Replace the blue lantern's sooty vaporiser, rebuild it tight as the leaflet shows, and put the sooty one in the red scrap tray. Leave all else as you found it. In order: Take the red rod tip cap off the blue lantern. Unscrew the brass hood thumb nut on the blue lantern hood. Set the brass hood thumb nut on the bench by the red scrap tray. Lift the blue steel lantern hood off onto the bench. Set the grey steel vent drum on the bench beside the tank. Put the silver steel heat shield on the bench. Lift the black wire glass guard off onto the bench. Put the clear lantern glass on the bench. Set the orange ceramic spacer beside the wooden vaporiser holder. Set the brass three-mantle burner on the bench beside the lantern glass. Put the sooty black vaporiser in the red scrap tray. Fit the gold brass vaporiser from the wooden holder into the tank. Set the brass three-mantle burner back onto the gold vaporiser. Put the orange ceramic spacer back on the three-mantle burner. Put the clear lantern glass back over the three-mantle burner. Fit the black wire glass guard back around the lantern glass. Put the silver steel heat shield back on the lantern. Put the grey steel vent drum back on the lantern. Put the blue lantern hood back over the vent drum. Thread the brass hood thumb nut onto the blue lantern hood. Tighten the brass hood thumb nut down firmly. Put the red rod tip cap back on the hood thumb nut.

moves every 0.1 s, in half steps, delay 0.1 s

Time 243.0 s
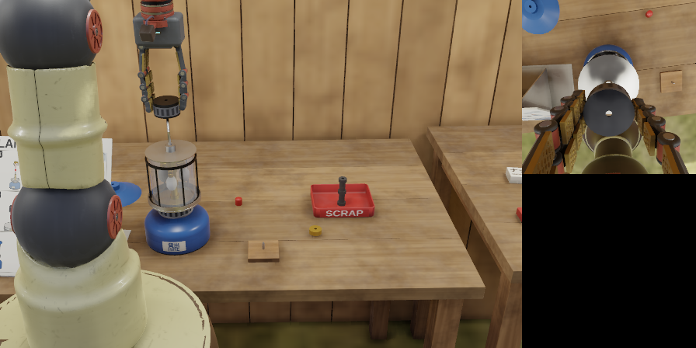C529 R450620551500600500600500493054e444503457

R503498497
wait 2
R501496497
hold
R501504497
R501522497
R501534497
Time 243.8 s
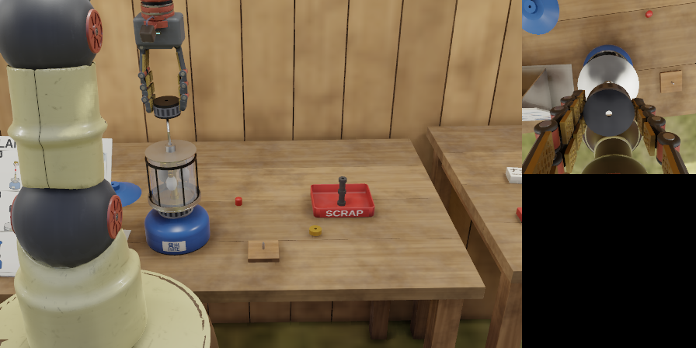C529 R450620551501600500600499493054e444503457

R501538497
R501534497
R501530497
R501530497
R501534497
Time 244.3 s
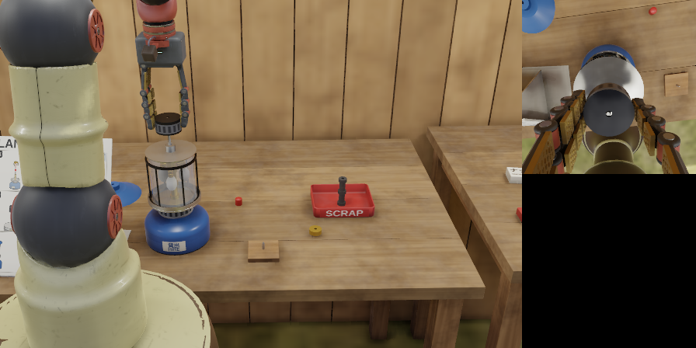C529 R450630551501600500600499493054e444506461

R501532497
R502522499
R501510497
hold
hold
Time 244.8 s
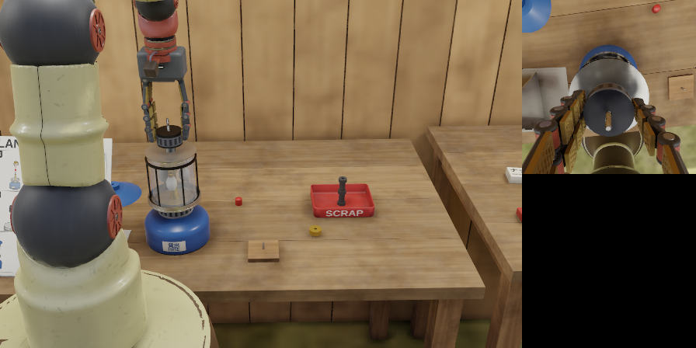C529 R450637551500600500600500493054e445508464

R501498497
R503492497
R502490495
hold
hold
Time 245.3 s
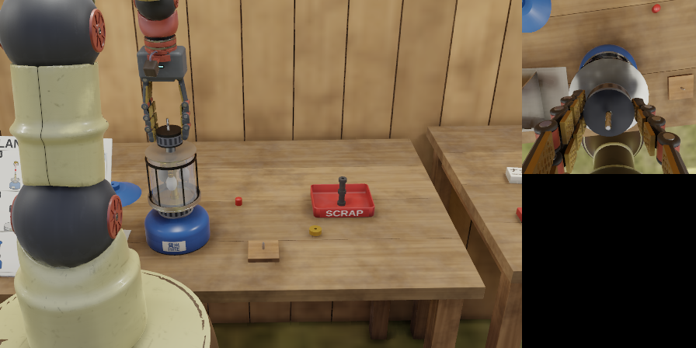C529 R450637551500600500600500493054e445508464

R501498497
R501500497
R501502497
R501504497
R501506497
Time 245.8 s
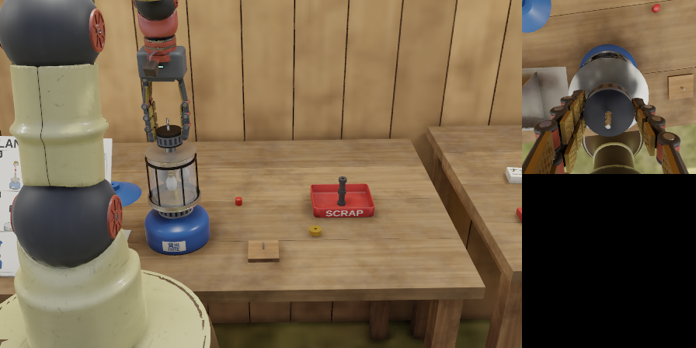C529 R450637551501600500600499493054e445508464

hold
hold
R501498497
R501492497
R502490499
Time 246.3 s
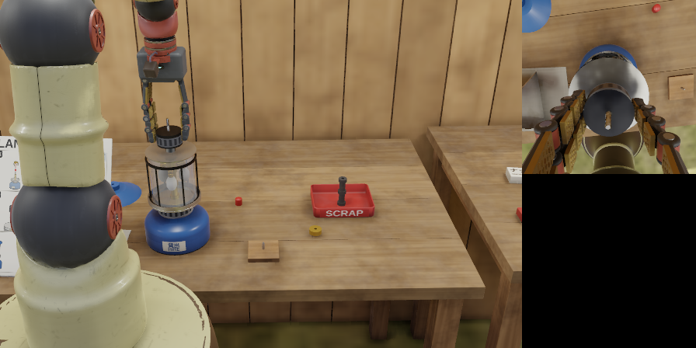C529 R450637551500600500600500493054e445508464

hold
R501494497
R501498497
R501500497
R501504497
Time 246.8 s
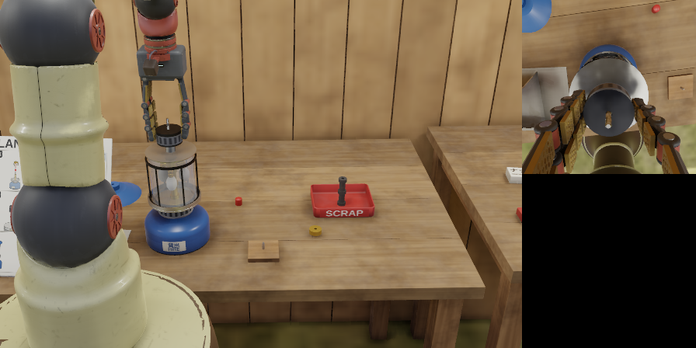C529 R450637551500600500600499493054e445508464

R501504497
R501504497
hold
hold
R501498497
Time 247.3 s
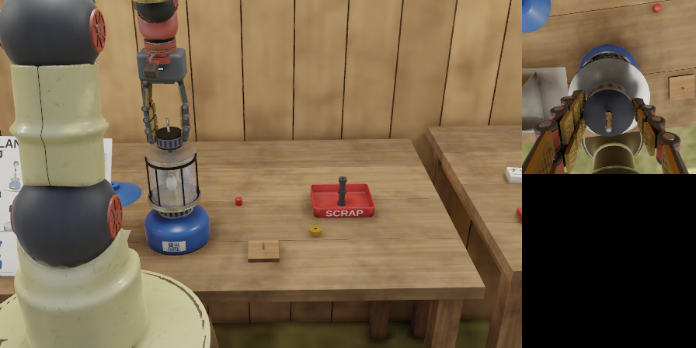C529 R450638551500600500600499493054e445509465

hold
hold
R502504499
R503514497
R503516497
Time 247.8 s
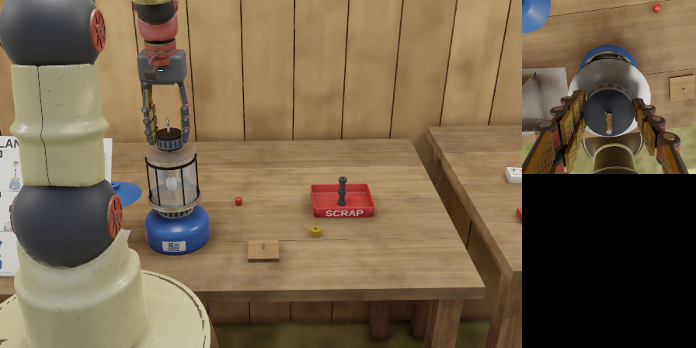C529 R450639551500600500600499493054e445509465

R501510497500500500517
R501502497
hold
hold
hold
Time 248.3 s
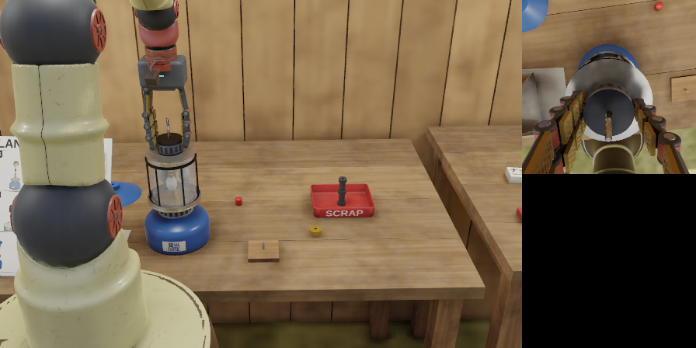C529 R450642551501600500600499493058e445510466

hold
hold
hold
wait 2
R501476497
R501452497
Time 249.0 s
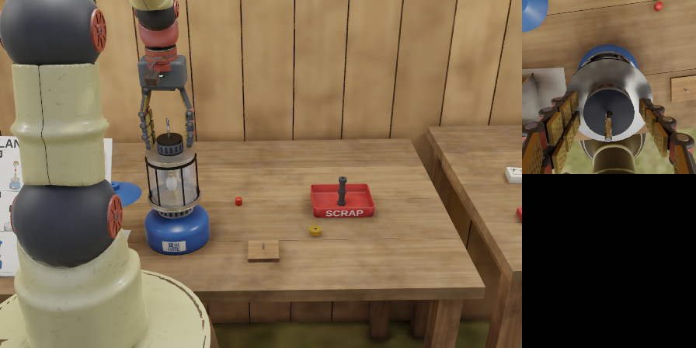C529 R450642551501600499600499493071e445510466

R501420497
R498406501
R480414522
R458440542500500500476
R438474564
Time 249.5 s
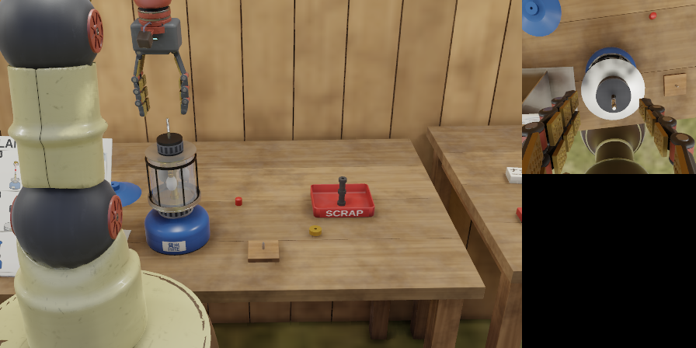C529 R447622554501600500600499493071e444505459

R428498574
R425512575
R426518573
R429526569
R432534566
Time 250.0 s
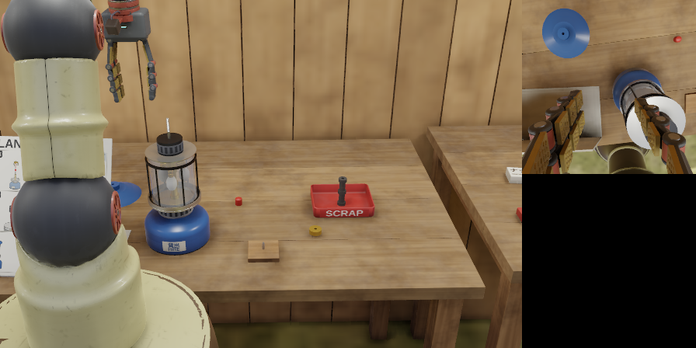C529 R427623574501600499600499493057e436513475

R437548562
R441558561
R446568557
R451578549
R461588539
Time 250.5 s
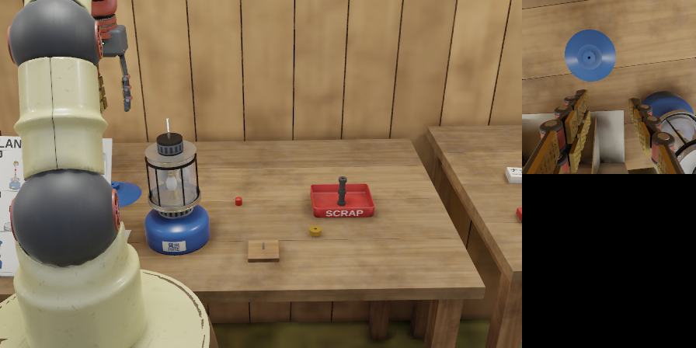C529 R411639591501600499600499493047e428529492

R469592532
R475598526
R479602520
R486604513
R493604509
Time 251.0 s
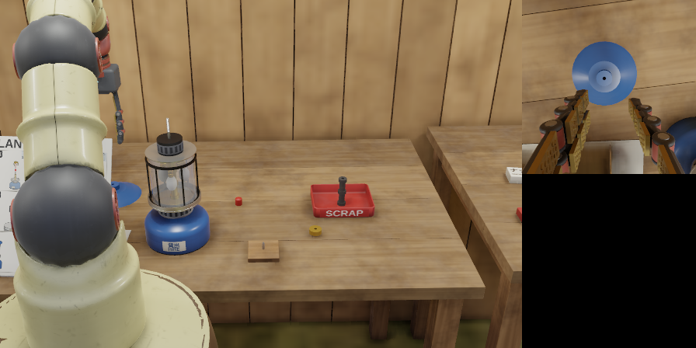C529 R403665599501600499600499493047e422548504

R497596503
R500580500
R502556499
R503534497
R503514497
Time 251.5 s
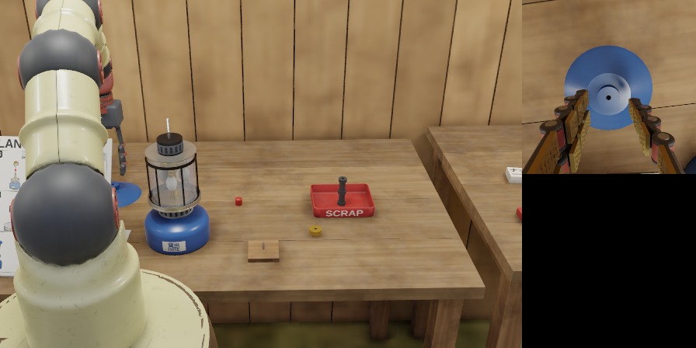C529 R401686600501600500600499493047e420563510

R503504497501500502500
R501498497
hold
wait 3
R503494497
hold
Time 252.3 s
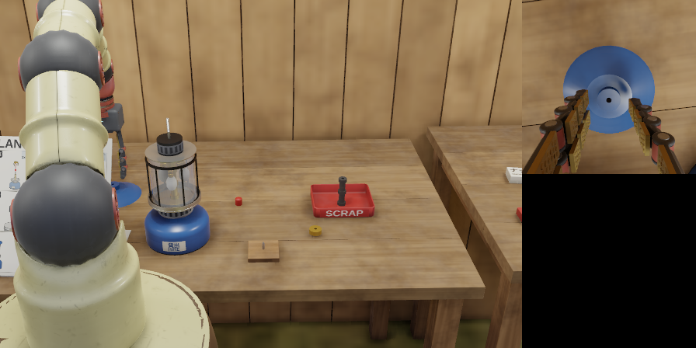C529 R401688600500600500600500493047e420564511

hold
hold
R501516497
R501534497
R503538497
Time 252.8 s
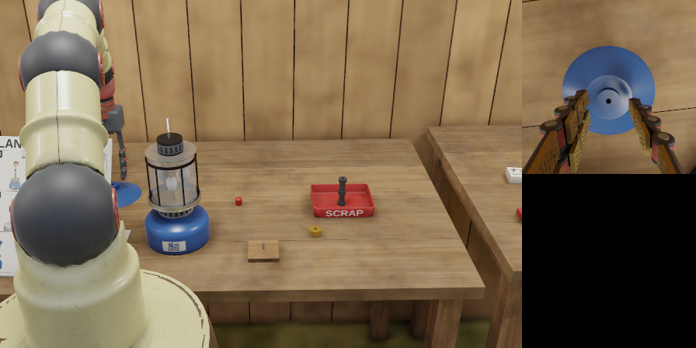C529 R401690600500600500600500493047e420565511

R502524499
R501508497
R502500495
hold
R501496497500500500474
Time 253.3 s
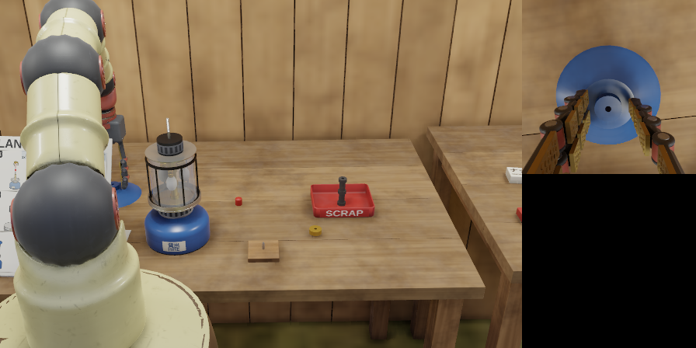C529 R402695600500600500600500493047e420569512

hold
R502496499
hold
hold
hold
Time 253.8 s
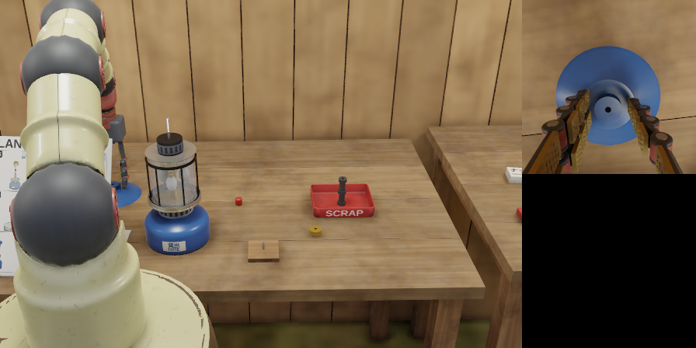C529 R402695600500600500600500493042e420569512

hold
hold
hold
hold
hold
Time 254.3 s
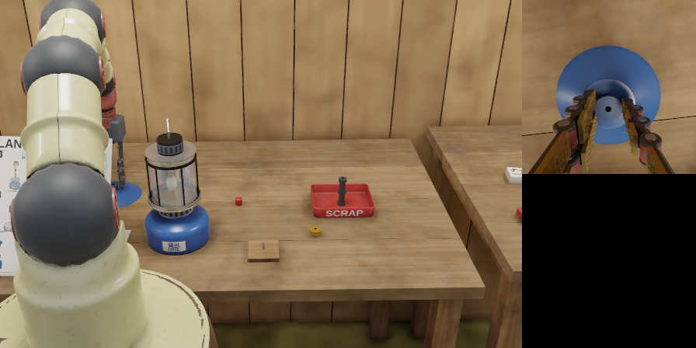C529 R402695600500600500600500493030e420569512

hold
R501474497
R501450497
R503416497
R506398492
R508386493
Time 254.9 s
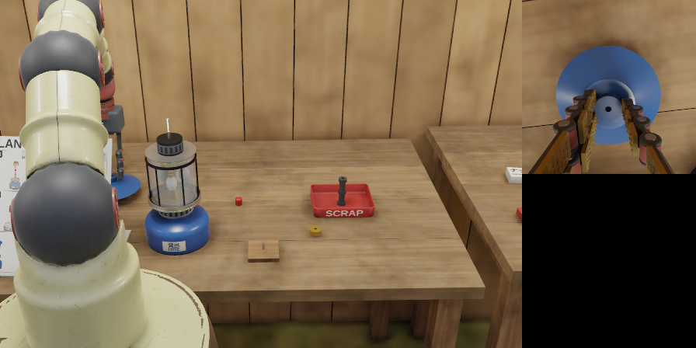C529 R402687600500600500600500493030e421563510

R511388490
R514388487
R519390483
R524390479
R529392473
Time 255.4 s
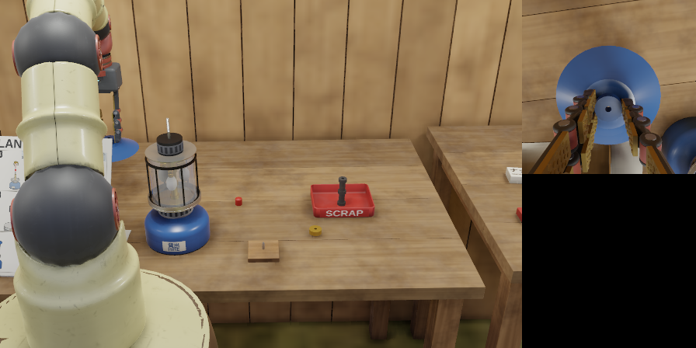C529 R404658597500600500600500493030e423544502

R535396467
R541400460
R550408455
R556414449
R562426442
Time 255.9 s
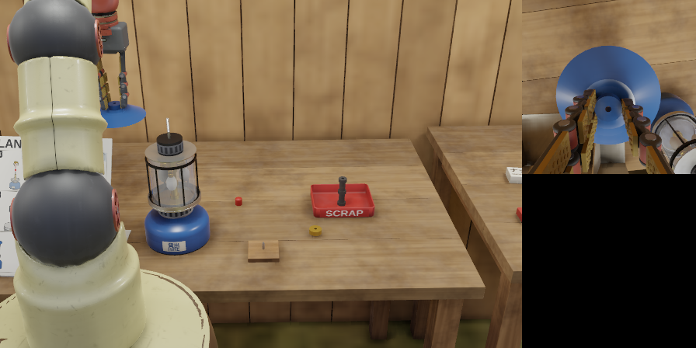C529 R414632589500600501600500493030e429526489

R569436438
R574448432
R579458428
R581468427
R581478427
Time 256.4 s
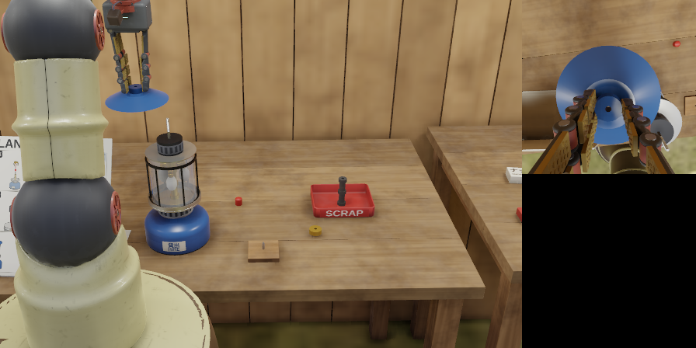C529 R432617572500600501600500493030e438511472

R574488434
R564496441
R545504459
R526508476
R511506488
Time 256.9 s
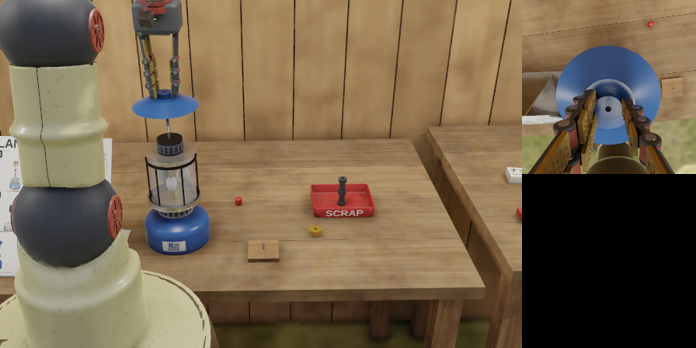C529 R449615557500600500600500493030e444505459

hold
R501496497
hold
R502496495
R502500482
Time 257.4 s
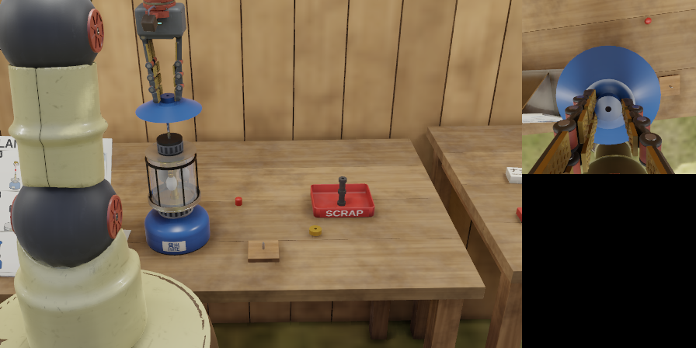C529 R450616556500600500600500493030e444504459

R500506470
R499516473
R500526483
R501528496
R502526499
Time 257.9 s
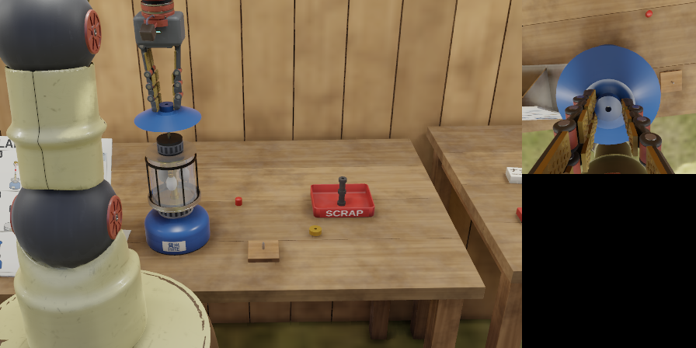C529 R450620551500600500600500493030e444504457

R501524497
R502526495
R501528497
R501526497
R501520497
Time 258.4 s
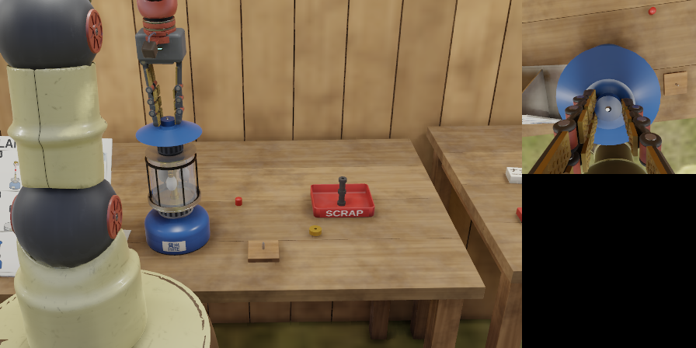C529 R450629551500600500600500493030e444506460

R501512497
R501504497
hold
hold
R501496497
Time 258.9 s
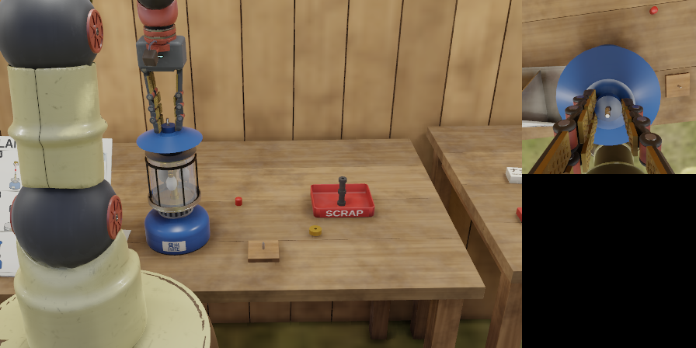C529 R450632551500600500600500493030e445507461

R501490497
R501488496
hold
hold
R503498497
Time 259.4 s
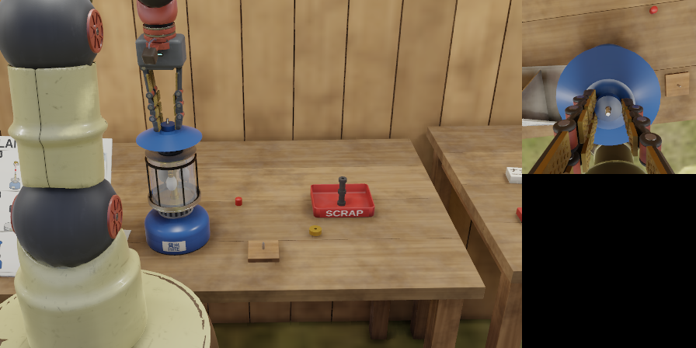C529 R450631551500600500600500493030e444506461

R503500497
R501502497
R501504497
R501506497
hold
